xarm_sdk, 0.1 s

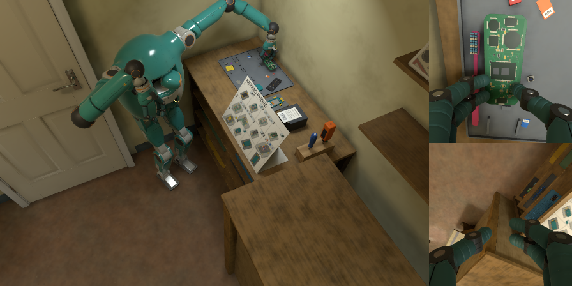R 391 -255 1236, 26 2 -97, -23 97 -4, 22, tips 0 -20 145, 12 19 146, -12 19 147. L 272 704 877, -8 3 -100, -34 -94 0, 28, tips 0 23 146, 12 -22 147, -12 -21 147. Base. Camera 1195 -707 2275, -42 40 -82, 73 69 -3
right.set_servo_cartesian([391.2, -255.3, 1235.9, -177.5, 14.9, -165.9])
right.set_gripper_position(148)
right.move_thumb(0.0, -20.0, 145.4)
right.move_index(11.5, 19.3, 146.1)
right.move_middle(-11.5, 19.0, 146.5)
left.set_servo_cartesian([272.2, 704.1, 876.9, -179.9, 4.9, -19.7])
left.set_gripper_position(189)
left.move_thumb(0.0, 23.4, 145.8)
left.move_index(11.5, -22.1, 146.6)
left.move_middle(-11.5, -21.5, 147.0)
base.move(0.0, 0.0, 0.0)

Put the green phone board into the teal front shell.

right.set_servo_cartesian([391.4, -255.8, 1235.7, -177.5, 14.9, -165.9])
right.set_gripper_position(150)
right.move_thumb(0.0, -19.6, 145.5)
right.move_index(11.5, 18.7, 146.3)
right.move_middle(-11.5, 19.2, 146.6)
left.set_servo_cartesian([297.0, 674.2, 889.9, -179.4, 4.7, -12.2])
left.set_gripper_position(88)
left.move_thumb(0.0, 16.6, 144.2)
left.move_index(11.5, -17.8, 145.2)
left.move_middle(-11.5, -16.4, 145.5)
base.move(0.1, -0.2, 0.0)
